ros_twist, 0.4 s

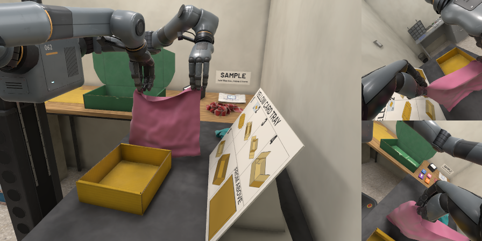R 419 -31 255, -1 0 -100, 6 100 0, 0, tips 17 42 121, 24 57 124, 6 56 124, -13 52 121. L 607 -42 275, 0 -9 -100, 0 100 -9, 0, tips 15 -38 125, 24 -53 125, 6 -53 127, -13 -47 121. Base. Camera 681 -813 444, -14 92 -35, 99 16 1

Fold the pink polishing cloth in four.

right_twist: {linear: {x: 0.003, y: 0.086, z: -0.069}, angular: {x: -0.10, y: 0.00, z: 0.00}}
right_gripper: {position: 0.000}
right_thumb: {thumb_x: 0.000, thumb_y: 0.000, thumb_z: 0.000}
right_index: {index_x: 0.000, index_y: 0.000, index_z: 0.000}
right_middle: {middle_x: 0.000, middle_y: 0.000, middle_z: 0.000}
right_ring: {ring_x: 0.000, ring_y: 0.000, ring_z: 0.000}
left_twist: {linear: {x: 0.004, y: 0.089, z: -0.067}, angular: {x: -0.07, y: 0.00, z: 0.00}}
left_gripper: {position: 0.001}
left_thumb: {thumb_x: 0.000, thumb_y: 0.000, thumb_z: 0.000}
left_index: {index_x: 0.000, index_y: 0.000, index_z: 0.000}
left_middle: {middle_x: 0.000, middle_y: 0.000, middle_z: 0.000}
left_ring: {ring_x: 0.000, ring_y: 0.000, ring_z: 0.000}
cmd_vel: {linear: {x: 0.000, y: 0.000}, angular: {z: 0.000}}
